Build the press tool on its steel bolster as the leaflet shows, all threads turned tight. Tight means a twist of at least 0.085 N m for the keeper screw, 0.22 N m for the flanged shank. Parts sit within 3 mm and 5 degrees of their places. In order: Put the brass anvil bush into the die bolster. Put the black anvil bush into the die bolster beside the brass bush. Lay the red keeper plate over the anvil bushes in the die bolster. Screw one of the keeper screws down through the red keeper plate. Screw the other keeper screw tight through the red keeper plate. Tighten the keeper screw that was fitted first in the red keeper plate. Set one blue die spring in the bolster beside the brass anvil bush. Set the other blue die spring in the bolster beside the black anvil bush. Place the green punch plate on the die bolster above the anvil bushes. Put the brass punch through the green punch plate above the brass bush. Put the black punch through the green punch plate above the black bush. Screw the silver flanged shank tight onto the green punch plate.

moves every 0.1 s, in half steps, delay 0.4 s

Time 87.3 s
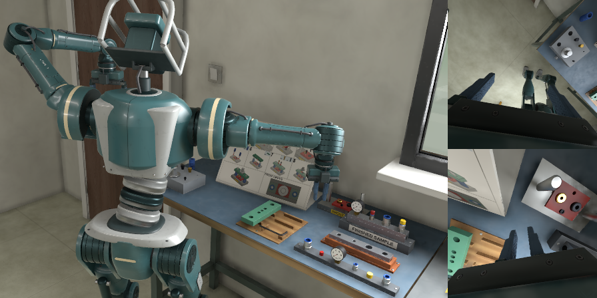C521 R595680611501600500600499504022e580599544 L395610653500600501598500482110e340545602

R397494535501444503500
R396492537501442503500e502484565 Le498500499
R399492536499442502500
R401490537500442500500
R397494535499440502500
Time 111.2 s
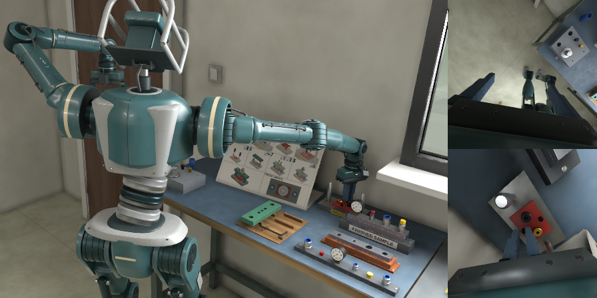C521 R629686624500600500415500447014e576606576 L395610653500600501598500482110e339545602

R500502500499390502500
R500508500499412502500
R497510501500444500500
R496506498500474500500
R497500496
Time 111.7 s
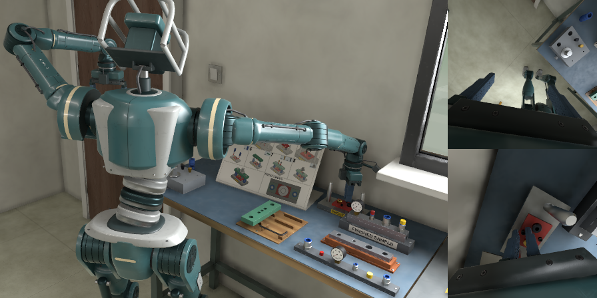C521 R629686624500600500511500401014e577606575 L395610653500600501598500482110e339546602

hold
hold
R500500500500500500495
hold
R500500500500500500496
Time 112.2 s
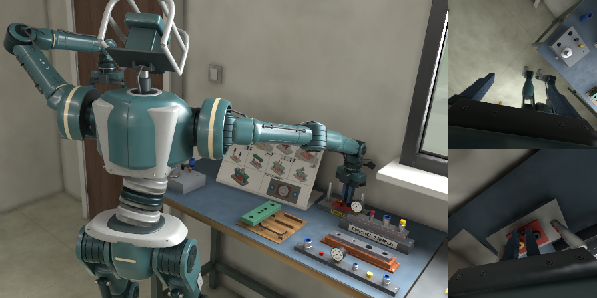C521 R628687624500600500553500415014e576608575 L395610653500600501598500482110e339546602

hold
R500500500500508500497
R500500500500550500500
R500500500500596500500
R500500500498618499500
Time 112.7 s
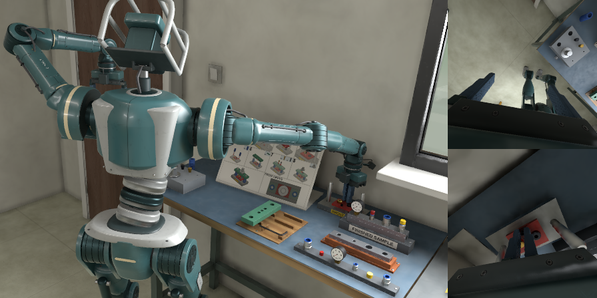C521 R628687623500600500553500415009e576607575 L395610653500600501598500482110e339546602

R500500500498622499500e498490504
R500500500499624497500
R500500500499624497500
R500500500500624500500
R500500500500624500500
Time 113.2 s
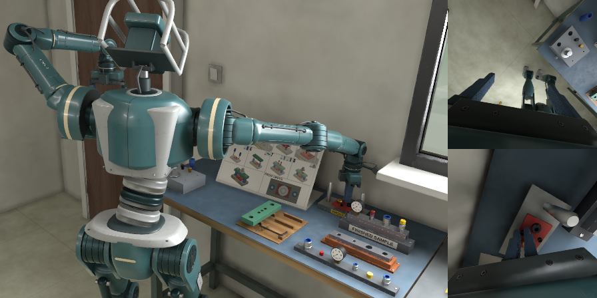C521 R628687623500600500488500401008e576607575 L395610653500600501598500482110e339546602

R500500500500624500500
R500500500498624499500
R500500500498624499500
R500500500499622497500
R500500500501622498500
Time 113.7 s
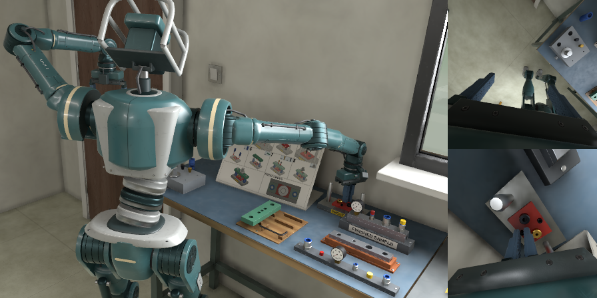C521 R628687623500600500406500467008e576606576 L395610653500600501598500482110e339546602

R500500500501624498500
R500500500500624500500e500494509
R500500500500624500500
R500500500498624499500
R500500500498624499500
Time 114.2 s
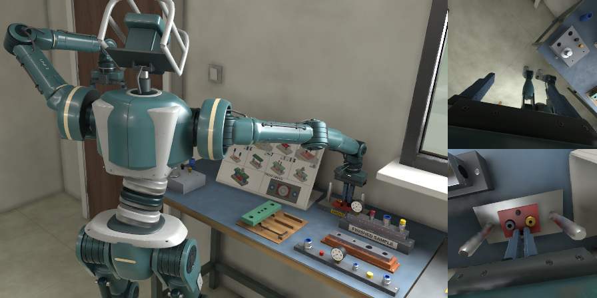C521 R628687623500600500429500570008e577606576 L395610653500600501598500482110e339546602

R500500500498624499500
R500500500500624500500
R500500500500622500500
R500500500498622499500
R500500500498624499500
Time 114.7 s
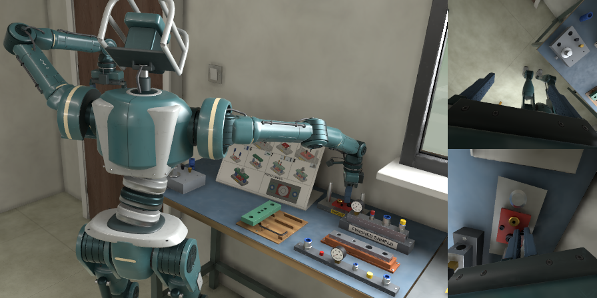C521 R628687624500600500532500595008e576605577 L395610653500600501598500482110e339545602

R500500500500624500500
R500500500500624500500e499494506
R500500500498616499500
R500500500498574499500
R500500500500528500500
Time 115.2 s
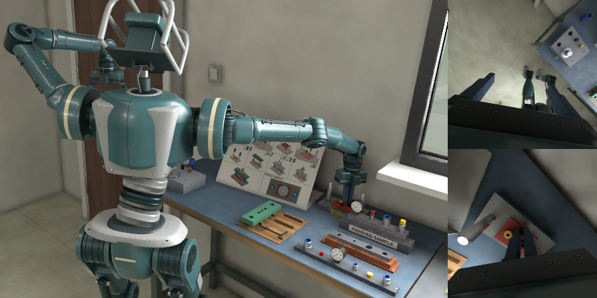C521 R628687624500600500599500513008e576605577 L395610653500600501598500482110e339545602

hold
hold
R500500500500500500505
hold
hold
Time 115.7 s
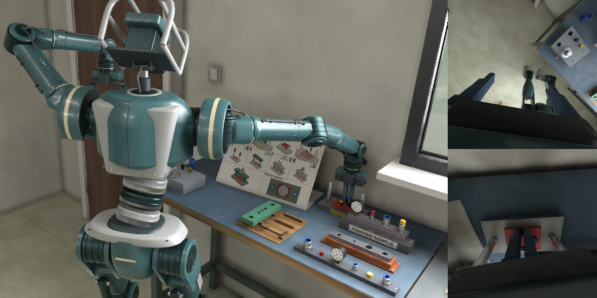C521 R628687624500600500586500449008e576604578 L395610653500600501598500482110e339545602

hold
R500496500500486500500
R500490500500464500500
R500490500500432500500
R500494500500402500500
R500500500502384501500
